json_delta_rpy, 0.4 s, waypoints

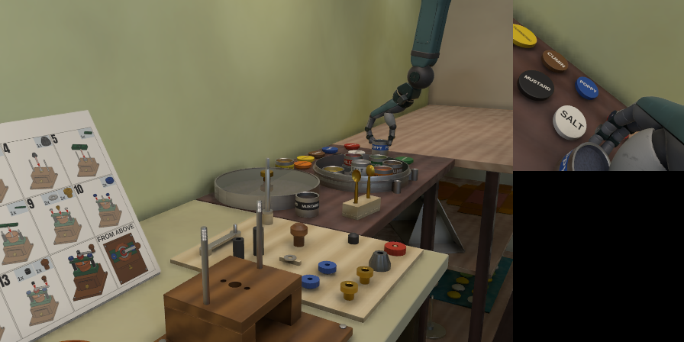R 563 -139 914, 0 0 -100, 96 -30 0, 45, tips 15 17 124, 24 77 125, 6 78 125. Base. Camera 160 1484 1250, 45 -86 -26, -89 -46 -1

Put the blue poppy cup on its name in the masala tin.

{"arm": {"position": {"x": -4.9, "y": 63.9, "z": 42.2}, "rotation": {"roll": -0.1, "pitch": 0.0, "yaw": 7.0}, "grip": 0.31, "thumb": {"thumb_x": 2.0, "thumb_y": 22.3, "thumb_z": -4.0}, "index": {"index_x": -0.9, "index_y": -13.1, "index_z": -1.8}, "middle": {"middle_x": 0.0, "middle_y": -12.0, "middle_z": -2.0}}, "base": {"forward": -0.1, "left": 0.0, "turn_left": 0.0}}
